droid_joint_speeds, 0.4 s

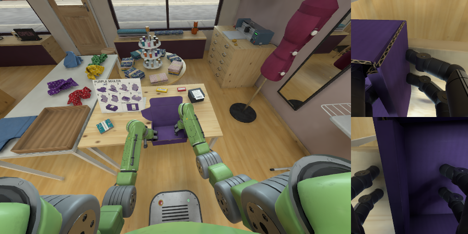R joints -12 13 23 66 136 126 57, 541 -93 17, 1 1 -100, -2 100 1, 80, tips 18 -48 147, 18 48 146, -18 51 147, -18 -47 146. L joints -3 -23 57 66 40 -100 -56, 510 136 23, 27 -17 -95, 3 99 -17, 3, tips 19 0 141, 18 -19 142, -18 -18 142, -18 1 141. Torso joints 737. Base. Camera 105 -3 777, 61 -4 -79, -7 -100 0

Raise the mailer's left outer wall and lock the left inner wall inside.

[0.00, 0.00, 0.00, 0.00, 0.00, 0.00, 0.00, 0.48, 0.000, 0.000, 0.000, 0.000, 0.008, 0.003, 0.000, 0.003, -0.001, 0.000, 0.000, 0.000, 0.04, 0.00, 0.00, 0.00, 0.02, -0.01, -0.03, 1.00, 0.000, -0.008, 0.002, 0.000, 0.005, 0.002, 0.000, 0.009, -0.002, 0.000, -0.007, 0.003, 0.000, 0.000, 0.000, 0.000]
